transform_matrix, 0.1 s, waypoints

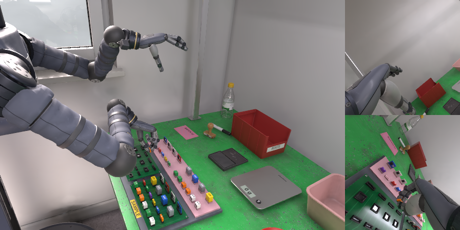R 482 -43 823, 2 -40 -91, 100 -4 4, 1, tips 15 39 124, 23 55 125, 6 55 125, -10 40 61, -21 40 55. L 587 -27 1191, 64 -18 -75, -72 21 -66, 96, tips 15 12 123, 21 -106 124, 4 -106 125, -13 -107 122, -28 -104 102. Base. Camera 164 -823 1421, 42 78 -46, 89 -46 3
right matrix: 0.055 0.998 0.020 0.482 0.914 -0.042 -0.403 -0.043 -0.402 0.041 -0.915 0.823; gripper: 0.001; thumb: 0.015 0.039 0.124; index: 0.023 0.055 0.125; middle: 0.006 0.055 0.125; ring: -0.010 0.040 0.061; little: -0.021 0.040 0.055
left matrix: -0.274 -0.718 0.639 0.587 -0.962 0.206 -0.181 -0.027 -0.001 -0.665 -0.747 1.191; gripper: 0.096; thumb: 0.015 0.012 0.123; index: 0.021 -0.106 0.124; middle: 0.004 -0.106 0.125; ring: -0.013 -0.107 0.122; little: -0.028 -0.104 0.102
base: 0.000 0.000 0.000

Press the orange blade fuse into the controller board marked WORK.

right matrix: 0.055 0.998 0.013 0.461 0.912 -0.045 -0.407 -0.064 -0.406 0.034 -0.913 0.821; gripper: 0.000; thumb: 0.016 0.051 0.120; index: 0.022 0.049 0.123; middle: 0.006 0.049 0.122; ring: -0.010 0.040 0.059; little: -0.021 0.040 0.054
left matrix: -0.273 -0.718 0.640 0.587 -0.962 0.205 -0.180 -0.027 -0.002 -0.665 -0.747 1.191
